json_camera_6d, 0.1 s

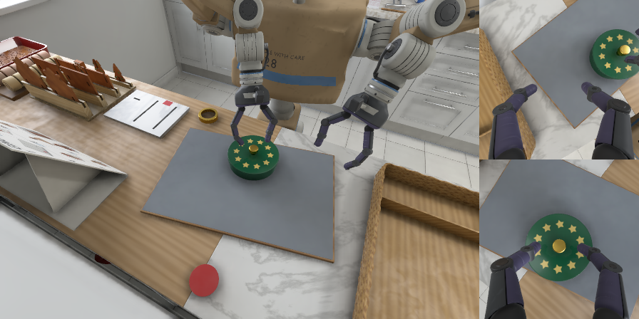R 41 -58 654, 7 93 37, -99 12 -11, 60, tips 0 -39 146, 0 38 146. L 229 -17 562, -41 78 48, -60 -62 50, 73, tips 0 45 146, 0 -45 147. Base. Camera 1427, 1 -64 -77
{"right": {"position": [0.041, -0.058, 0.654], "rotation": [0.148, 0.355, -0.923, -0.987, 0.119, -0.112], "gripper": 0.060, "thumb": [0.000, -0.039, 0.146], "index": [0.000, 0.038, 0.146]}, "left": {"position": [0.229, -0.017, 0.562], "rotation": [-0.688, 0.086, -0.721, -0.600, -0.625, 0.499], "gripper": 0.073, "thumb": [0.000, 0.045, 0.146], "index": [0.000, -0.045, 0.147]}, "base": [0.000, 0.000, 0.000]}

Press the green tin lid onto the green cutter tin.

{"right": {"position": [0.039, -0.102, 0.633], "rotation": [0.148, 0.357, -0.922, -0.987, 0.119, -0.112], "gripper": 0.060, "thumb": [0.000, -0.039, 0.146], "index": [0.000, 0.038, 0.146]}, "left": {"position": [0.229, -0.017, 0.562], "rotation": [-0.688, 0.086, -0.720, -0.601, -0.625, 0.499], "gripper": 0.074, "thumb": [0.000, 0.045, 0.146], "index": [0.000, -0.046, 0.147]}, "base": [0.000, 0.000, 0.000]}
